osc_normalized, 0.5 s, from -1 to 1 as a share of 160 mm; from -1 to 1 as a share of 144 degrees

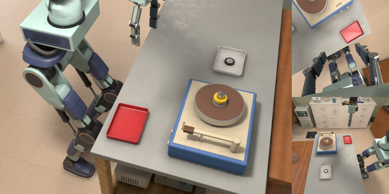R 415 -192 1159, 0 0 -100, -25 -97 0, 89. Base. Camera 667 -1010 1822, -19 64 -75, 95 30 1

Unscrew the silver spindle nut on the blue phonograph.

[0.390, 0.048, -0.133, 0.001, -0.001, -0.136, 0.37, 0.000, 0.000, 0.000]
